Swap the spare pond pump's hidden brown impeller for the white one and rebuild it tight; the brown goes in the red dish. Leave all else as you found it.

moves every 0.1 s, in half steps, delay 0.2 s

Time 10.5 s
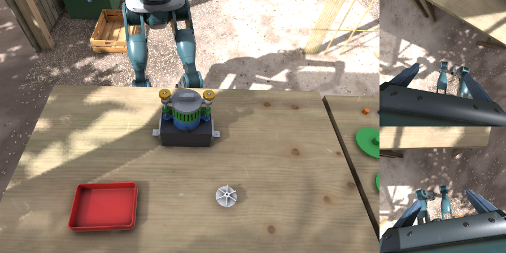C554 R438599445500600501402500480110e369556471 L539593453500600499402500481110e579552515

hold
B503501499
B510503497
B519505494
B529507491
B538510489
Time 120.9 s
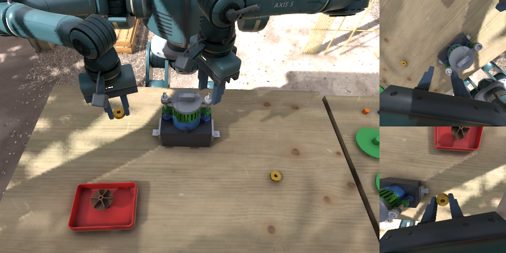C554 R466615348500600500408500460028e398574381 L519605343500600501424500565042e583558378

R591436538500476500500 L577542454500392498500e541510515
R574448531502480500500 L577542454500392498500e535512514
R554462520500484498500 L575542455498394498500e533512514
R529480510 L575542455498392498500e529512512
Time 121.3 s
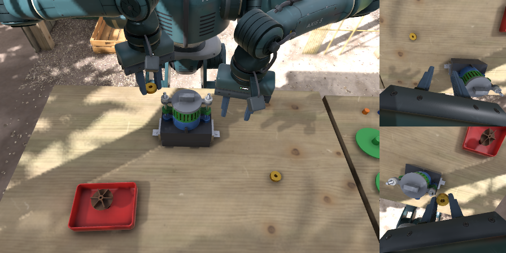C554 R483603354500600500415500447028e413565376 L534613335500600501400500500042e592560381

R510494503500498500500 L575540457500392498500e525512508
L569538459500392498500e518510505
R498502500 L560538466500394498500e512510503
L548538473500402498500e508510501
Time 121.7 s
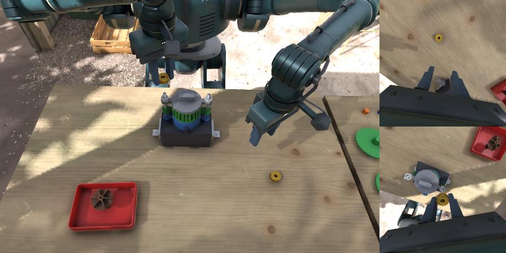C554 R486601356500600500417500444028e416564375 L552622325500600501438501422042e597562383

L542544475498414500500e508512499
L538566475498448500500e512528493
L537588479500480500500e517554487
L525584486e515554487
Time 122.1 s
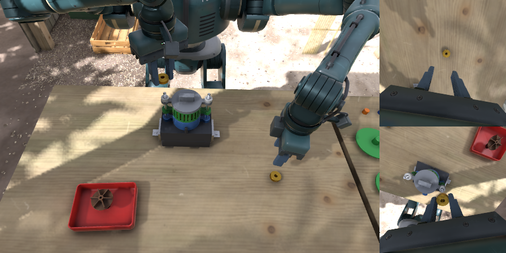C554 R486601356500600500417500444028e416564375 L561635320500600500484500401042e599566383

L512562493e507534491
L502530498
hold
L498502500
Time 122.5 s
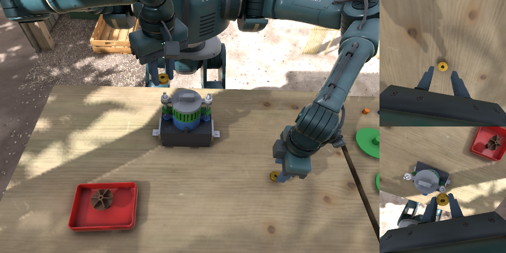C554 R486601356500600500417500444028e416564375 L563646318500600501484501401042e601574380

hold
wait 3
R502522500
R504542500
R502546498
